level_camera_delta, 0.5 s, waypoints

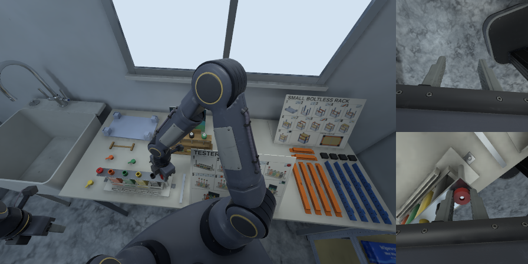R -156 666 265, -11 99 -12, 70 0 -71, 25. L -500 616 57, 0 100 1, 100 0 -1, 52. Base. Head -25 52. Camera 799, 0 79 61, 100 0 0

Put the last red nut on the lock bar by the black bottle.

R499500500500500500491 L508501550500417500492 B500500500 E501500
